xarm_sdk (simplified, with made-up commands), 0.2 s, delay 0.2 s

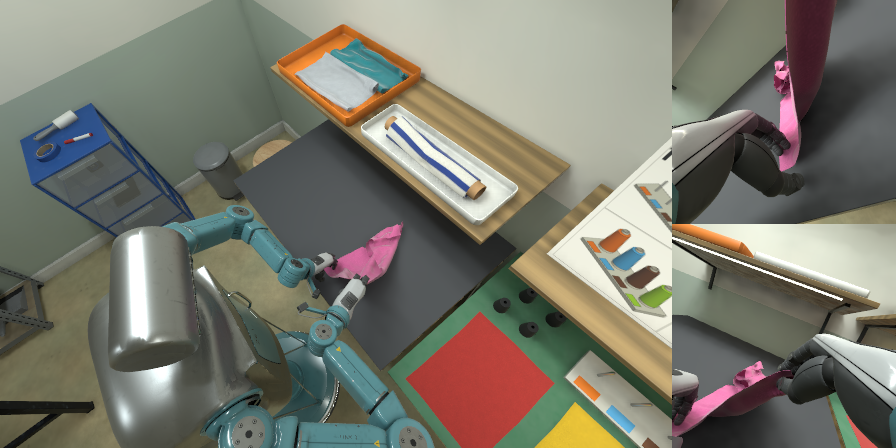R 436 -49 170, 38 42 -82, 91 0 42, 0, tips 14 51 120, 22 53 124, 4 58 126. L 405 90 22, -1 0 -100, -96 -27 1, 41, tips 15 -19 124, 21 -75 125, 4 -75 126. Base. Camera 299 -342 1073, 20 47 -86, 80 -59 -13
right.set_servo_cartesian([436.3, -49.5, 170.1, 152.7, -22.4, 101.4])
right.set_gripper_position(0)
right.move_thumb(13.5, 50.8, 119.7)
right.move_index(22.4, 53.3, 124.5)
right.move_middle(4.0, 57.8, 125.8)
left.set_servo_cartesian([405.3, 90.4, 22.2, 179.4, 0.2, -74.2])
left.set_gripper_position(359)
left.move_thumb(15.0, -19.2, 124.2)
left.move_index(21.2, -74.6, 125.4)
left.move_middle(3.7, -74.8, 125.5)
base.move(0.0, 0.0, 0.0)

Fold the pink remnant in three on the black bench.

right.set_servo_cartesian([436.3, -49.4, 170.1, 152.7, -22.4, 101.3])
right.move_thumb(18.8, 70.4, 108.9)
right.move_index(19.4, 35.4, 115.5)
right.move_middle(4.8, 45.9, 119.6)
left.set_servo_cartesian([405.1, 90.5, 17.4, 179.0, -0.1, -73.7])
left.move_thumb(14.8, -19.2, 124.1)
left.move_middle(3.7, -74.9, 125.5)
base.move(0.0, -0.1, 0.0)
